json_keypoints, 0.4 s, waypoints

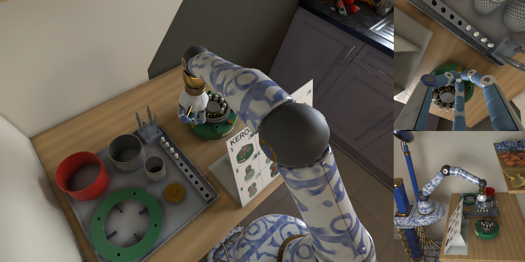R 600 -27 1018, -1 1 -100, 100 7 -1, 6, tips 0 -11 145, 9 5 146, -10 6 145. Base. Camera 264 264 1636, 39 -37 -84, -62 -78 5
{"arm": {"points": [601.2, -28.8, 1137.7, 587.0, -28.4, 1017.8, 613.4, -26.5, 1017.6], "thumb": [0.0, -11.3, 145.4], "index": [9.1, 5.1, 145.7], "middle": [-10.2, 6.3, 145.5]}, "base": [0.0, 0.0, 0.000]}

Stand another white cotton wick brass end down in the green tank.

{"arm": {"points": [656.6, -116.7, 1142.4, 646.8, -117.4, 1022.4, 666.5, -114.4, 1022.4], "thumb": [0.0, -2.8, 140.7], "index": [-2.3, -1.6, 139.0], "middle": [0.8, -1.6, 138.4]}, "base": [-0.1, 0.0, 0.000]}
